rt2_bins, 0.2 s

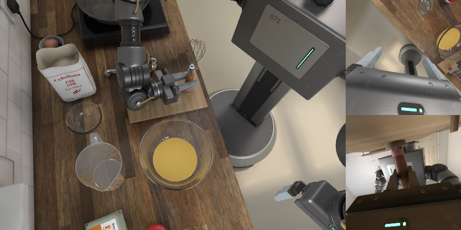R 380 -150 77, -93 33 -16, -33 -94 0, 23. L 559 298 292, 0 0 -100, 0 -100 0, 110. Base. Camera 765 116 800, -31 -27 -91, -72 70 4

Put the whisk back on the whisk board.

0 128 128 128 128 129 129 255 128 128 128 128 128 128 0 128 128 128
